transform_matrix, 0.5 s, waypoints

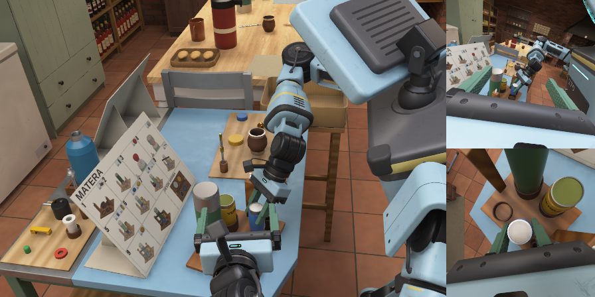R 441 -2 109, 37 34 -86, 68 -74 0, 43. L 406 281 384, 21 -98 -7, -98 -21 5, 110. Base. Camera 254 812 909, 25 -78 -57, -96 -25 -8
right matrix: 0.634 0.677 0.374 0.441 0.582 -0.736 0.345 -0.002 0.508 -0.001 -0.861 0.109; gripper: 0.043
left matrix: 0.061 -0.976 0.207 0.406 -0.059 -0.211 -0.976 0.281 0.996 0.047 -0.070 0.384; gripper: 0.110
base: 0.000 0.000 0.000

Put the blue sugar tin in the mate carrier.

right matrix: 0.634 0.677 0.374 0.436 0.582 -0.736 0.345 0.006 0.508 -0.001 -0.861 0.075; gripper: 0.032
left matrix: 0.061 -0.976 0.207 0.406 -0.058 -0.211 -0.976 0.281 0.996 0.047 -0.070 0.384
